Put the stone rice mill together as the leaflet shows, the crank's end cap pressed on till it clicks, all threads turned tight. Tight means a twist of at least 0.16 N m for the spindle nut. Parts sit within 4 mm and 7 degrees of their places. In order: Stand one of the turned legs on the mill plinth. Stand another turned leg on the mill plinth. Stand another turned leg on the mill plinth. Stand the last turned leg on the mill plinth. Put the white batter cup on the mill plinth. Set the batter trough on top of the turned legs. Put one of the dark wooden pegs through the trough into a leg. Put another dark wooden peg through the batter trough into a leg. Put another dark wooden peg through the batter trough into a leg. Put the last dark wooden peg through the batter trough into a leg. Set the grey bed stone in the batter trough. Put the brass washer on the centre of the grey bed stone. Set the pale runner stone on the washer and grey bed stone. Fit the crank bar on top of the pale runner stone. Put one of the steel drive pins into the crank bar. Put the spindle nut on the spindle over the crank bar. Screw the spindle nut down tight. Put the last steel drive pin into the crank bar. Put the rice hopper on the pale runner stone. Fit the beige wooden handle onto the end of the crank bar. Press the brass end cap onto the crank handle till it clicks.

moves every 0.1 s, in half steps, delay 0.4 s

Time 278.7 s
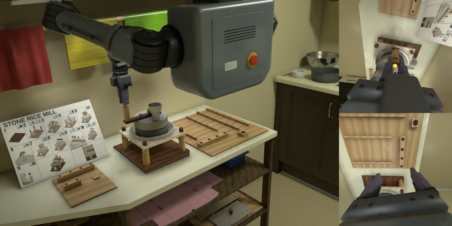C522 R539625628501600500573500432078e603522637 L447615581500600500442500582019e414516522

L500508500
L500514500
L502518500
L504520501
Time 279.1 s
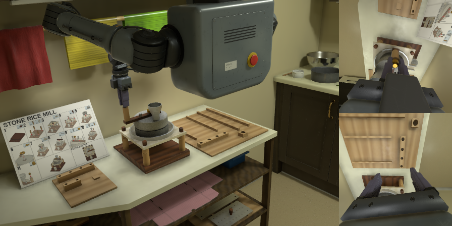C522 R538625628501600500573500432078e603522637 L447617581500600500442500581019e414517522

hold
hold
hold
L508510500
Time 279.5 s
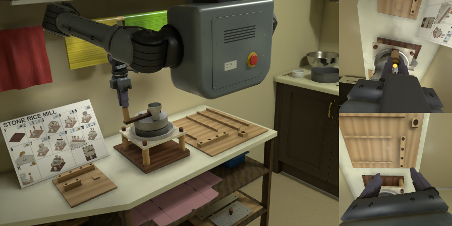C522 R538625628500600500573500432078e603522637 L446617581500600500442500581019e414518522

L508502500500502498500
L506496501
L504490499
L502486500
L500482500
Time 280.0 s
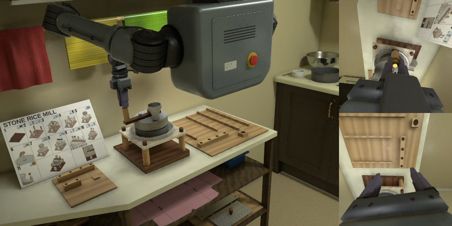C522 R538626628501600500573500432078e603522637 L446617581500600500442500581019e414518523

hold
hold
hold
L494498499
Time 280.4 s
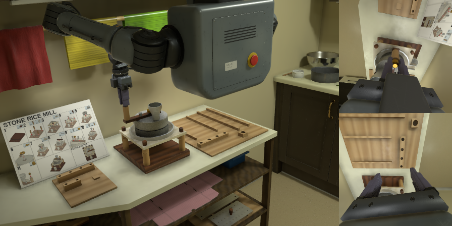C522 R539625628501600500573500432078e603522637 L447615581500600500443500582019e414517522

L494504499
L495508497
L498510499
hold
hold
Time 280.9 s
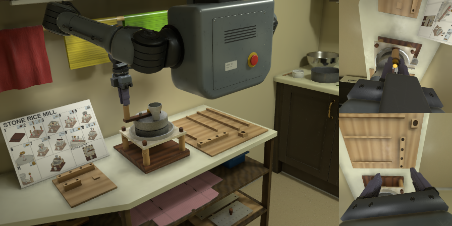C522 R539625628501600500573500432078e603522637 L448615582501600500443500582019e414517522

L500502500500500500517
hold
hold
hold
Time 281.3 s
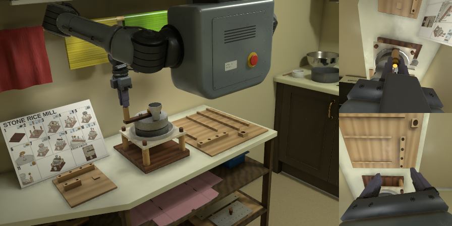C522 R538625628501600500573500432078e603522637 L447617581501600500443500582019e414518522

hold
hold
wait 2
L500474498
L496452493
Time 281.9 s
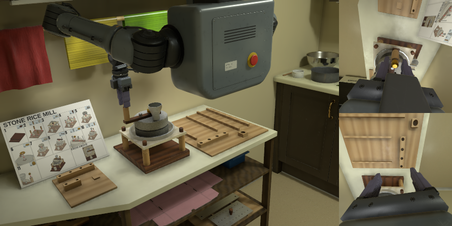C522 R539625628501600500573500432078e603522637 L447617581501600500443500582036e414518522

L482454469500498500500
L470466441e481476437
L458486419498498500500
L455506412
L456520410500498500500
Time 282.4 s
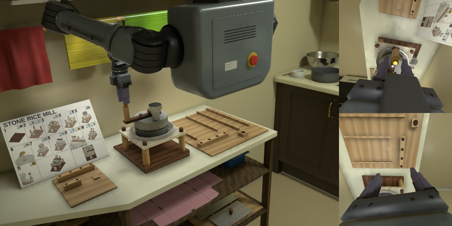C522 R538625628501600500573500432078e603522637 L447611581501600500443500582036e413515520

L458526418500496500500
L469532439
L481532463
L492520483
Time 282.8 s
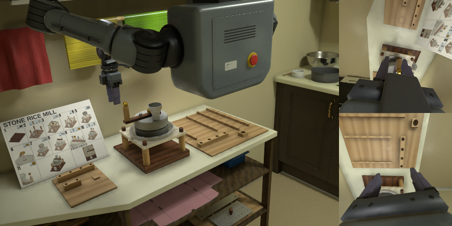C522 R538625628500600500573500432078e603522637 L438608564500600500441500581036e407513503

hold
hold
hold
hold
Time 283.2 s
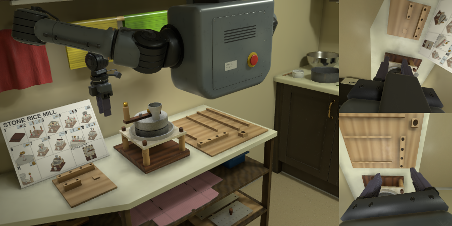C522 R539625628501600500573500432078e603522637 L431614551501600500440500580036e403519488

hold
hold
hold
hold
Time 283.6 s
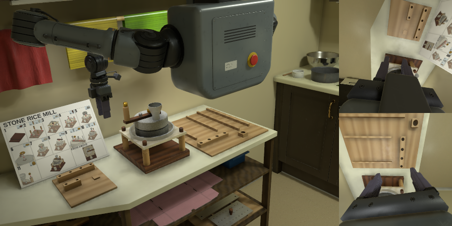C522 R539625628501600500573500432078e603522637 L431615550500600500440500580036e403519488

hold
hold
hold
hold
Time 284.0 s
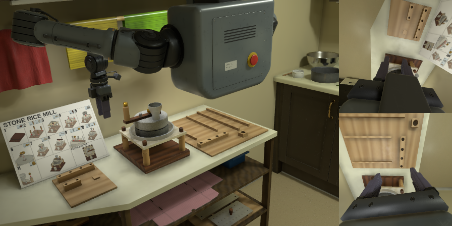C522 R539625628501600500573500432078e603522637 L431615550500600500440500580036e403519488

done
